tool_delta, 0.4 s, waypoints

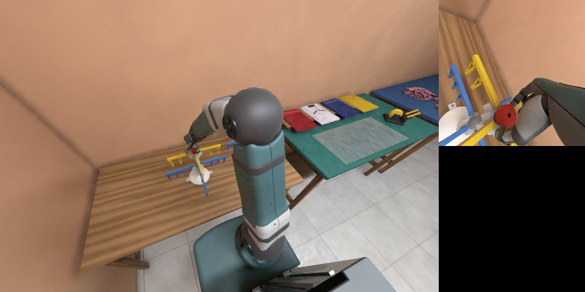R -135 598 527, 15 99 8, -68 5 73, 29, tips 16 16 124, 15 78 125, 7 43 74. Base. Head -20 48. Camera 881, 0 74 67, 100 0 0

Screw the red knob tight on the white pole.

R501499500496485481500t500500500i500500500m500500500 B500500500 E501500
